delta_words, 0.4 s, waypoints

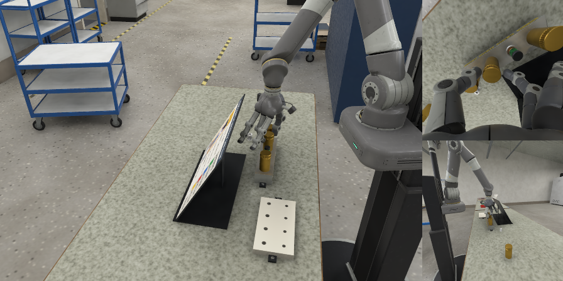R 209 736 1200, 0 100 0, -75 0 -67, 46, tips 0 -36 176, 30 122 159, 0 34 178, -30 124 158. Base. Camera 854, -1 54 84, 100 2 0

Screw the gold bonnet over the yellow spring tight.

R right 0 ccw 2 close 5t500505500i500503497m500495500r500501499 B500500500
